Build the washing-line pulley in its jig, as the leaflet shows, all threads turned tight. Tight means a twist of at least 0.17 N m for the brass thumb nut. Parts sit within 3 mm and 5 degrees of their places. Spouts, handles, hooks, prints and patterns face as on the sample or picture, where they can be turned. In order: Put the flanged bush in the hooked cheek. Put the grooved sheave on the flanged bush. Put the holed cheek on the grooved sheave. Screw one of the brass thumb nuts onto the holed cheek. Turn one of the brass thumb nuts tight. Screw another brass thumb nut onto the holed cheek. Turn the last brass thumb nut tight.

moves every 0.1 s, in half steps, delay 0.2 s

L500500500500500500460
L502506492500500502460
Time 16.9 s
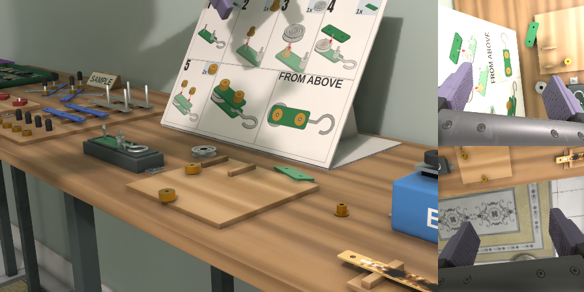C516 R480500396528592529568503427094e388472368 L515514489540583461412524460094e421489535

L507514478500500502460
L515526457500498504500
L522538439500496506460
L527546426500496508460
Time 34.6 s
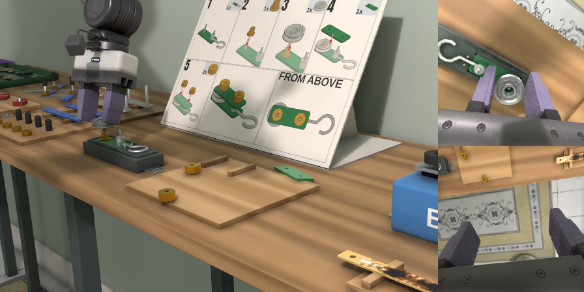C516 R480500396528592529568503427094e388472368 L449560494483593468412501548040e416470563

L500510500
L500510500
L500510500
L500510500
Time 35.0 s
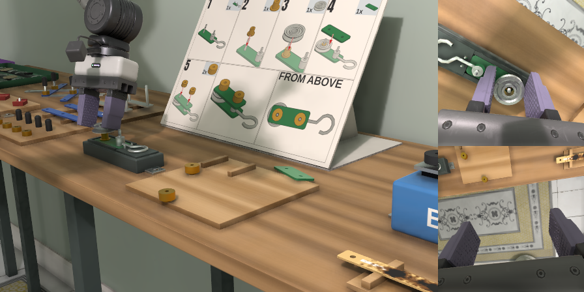C516 R480500396528592529568503427094e388472368 L449562494483593468412501548040e417471562

L500500500
hold
hold
hold
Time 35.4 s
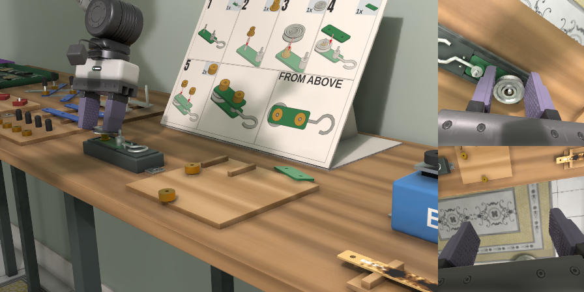C516 R480500396528592529568503427094e388472368 L449562494483593468412501548040e417471562

hold
hold
L500500500506502496500
L500502500517502491500
L500502498523500487500
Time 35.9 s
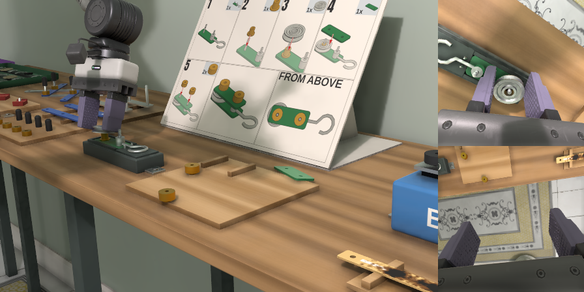C516 R480500396528592529568503427094e388472368 L449562494485595472413501549040e416471561

L500504498525498486500
L500506500521498489500
L500508500510500495500
L500508500
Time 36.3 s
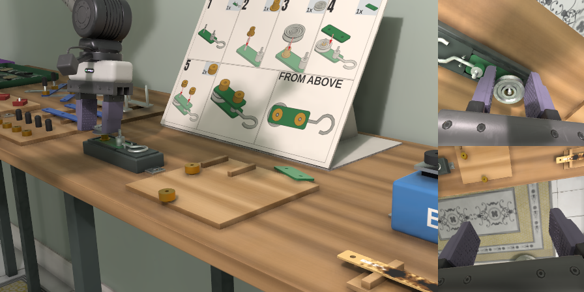C516 R480500395528592529568503427094e388472368 L449563494493599487412500548040e409473554

L500508500
L500508500
L500508500
L500506500
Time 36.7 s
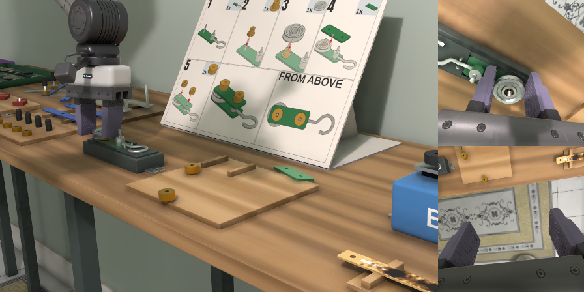C516 R480500396528592529568503427094e388472368 L449565494493599487413501549040e409474552

hold
L500500500
hold
hold
L500500500500500500510
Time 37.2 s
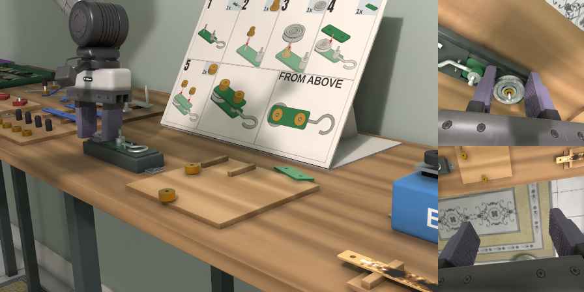C516 R480500396528592529568503427094e388472368 L449566494493599487413500549040e409474552

L500500500500500500509
hold
hold
hold
hold
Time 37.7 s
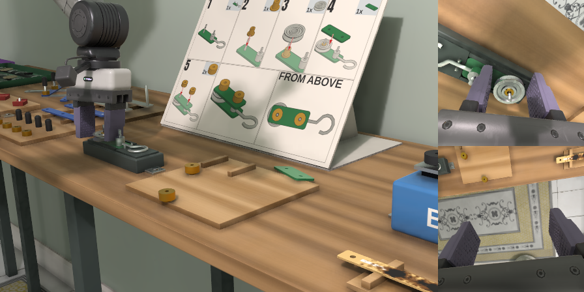C516 R480500396528592529568503427094e388472368 L449566494493599487413500549049e409474552

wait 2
L500482500
L502462498500504500493
L516448493500524496500
L539444482499546492500e558506538
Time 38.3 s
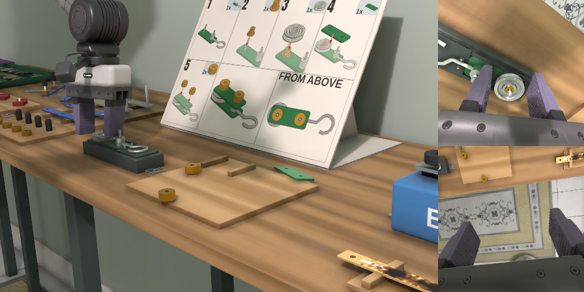C516 R480500396528592529568503427094e388472368 L449562494493599487413500550049e408473553

L562458472499558492500e596526532
L578478463500566492500e619540517
L583494457500568492500e630542502
L585500457500568492500
